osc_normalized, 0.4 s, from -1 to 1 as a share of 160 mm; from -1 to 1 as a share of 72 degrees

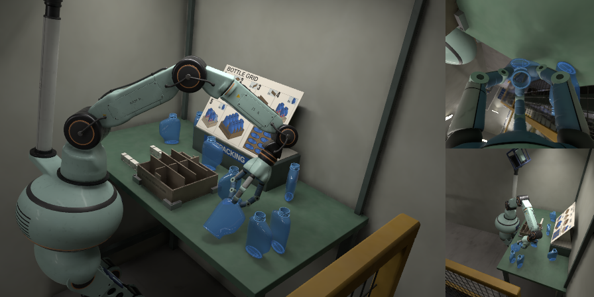R 256 -418 113, -60 12 -79, -8 -99 -8, 28, tips 0 -20 146, 20 11 146, -19 11 146. Base. Camera -571 -1144 805, 64 63 -43, 73 -68 10

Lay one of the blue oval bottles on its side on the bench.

[-0.306, 0.127, -0.299, -0.267, 0.151, -0.204, 0.82, 0.000, 0.000, 0.000, 0.000, 0.000, 0.000, 0.000, 0.000, 0.000, 0.000, 0.000, 0.000]
